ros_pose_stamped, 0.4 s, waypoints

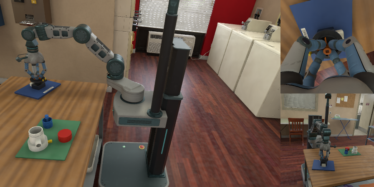R 663 -102 97, 0 0 -100, 24 -97 0, 15, tips 0 -17 157, 17 0 157, 0 17 157, -17 0 157. Base. Camera 150 1061 671, -11 -87 -49, -99 7 11
pose: {position: {x: 0.6632, y: -0.1021, z: 0.0971}, orientation: {x: 0.992, y: 0.123, z: 0.001, w: 0.001}}
gripper: {position: 0.0154}
thumb: {thumb_x: 0.0000, thumb_y: -0.0172, thumb_z: 0.1570}
index: {index_x: 0.0173, index_y: 0.0000, index_z: 0.1575}
middle: {middle_x: 0.0000, middle_y: 0.0172, middle_z: 0.1574}
ring: {ring_x: -0.0172, ring_y: 0.0000, ring_z: 0.1575}
base: {forward: 0.0000, left: 0.0000, turn_left: 0.000}

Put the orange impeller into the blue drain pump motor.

pose: {position: {x: 0.6628, y: -0.1015, z: 0.1072}, orientation: {x: 0.992, y: 0.126, z: 0.000, w: 0.000}}
gripper: {position: 0.0348}
thumb: {thumb_x: 0.0000, thumb_y: -0.0315, thumb_z: 0.1567}
index: {index_x: 0.0313, index_y: 0.0000, index_z: 0.1572}
middle: {middle_x: 0.0000, middle_y: 0.0313, middle_z: 0.1572}
ring: {ring_x: -0.0317, ring_y: 0.0000, ring_z: 0.1573}
base: {forward: 0.0001, left: 0.0000, turn_left: 0.000}
